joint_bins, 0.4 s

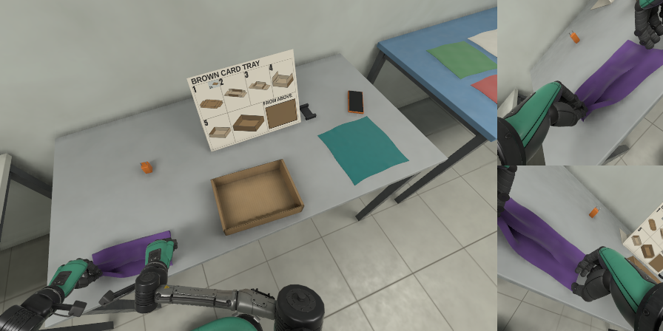R joints 35 38 -65 114 8 -78 70, 438 -80 837, 3 -1 -100, 100 -3 3, 20, tips 15 29 124, 21 64 126, 4 64 125, -13 65 121, -27 66 110. L joints 23 42 -44 112 22 -62 35, 464 127 839, 3 -1 -100, -96 28 -3, 0, tips 15 -46 124, 22 -51 126, 4 -48 125, -13 -47 121, -28 -49 109. Torso joints 315. Base. Camera 220 -313 1601, 49 -15 -86, -35 -94 -4

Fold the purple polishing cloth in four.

126 120 126 119 121 126 135 53 128 128 128 128 128 128 128 128 128 128 128 128 128 128 128 128 128 128 128 128 128 128 0 128 128 128 128 128 128 128 128 128 128 128 128 128 128 128 128 128 128 128
